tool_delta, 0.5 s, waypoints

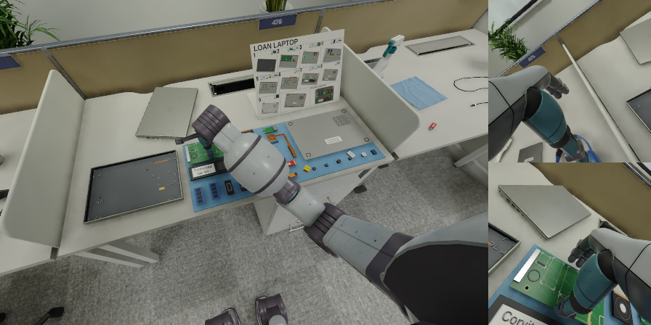R -144 634 485, 0 100 -1, -29 1 96, 84, tips 21 6 154, 30 110 155, 6 110 154. L -706 406 269, 0 100 0, 29 0 -96, 119, tips 21 13 152, 30 -130 154, 6 -130 154. Base. Head -17 58. Camera 1429, 0 85 53, 100 0 0

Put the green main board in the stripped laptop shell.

R501500511499500501501t500500500i500500500m500500500 L500500500500500500500 B500500500
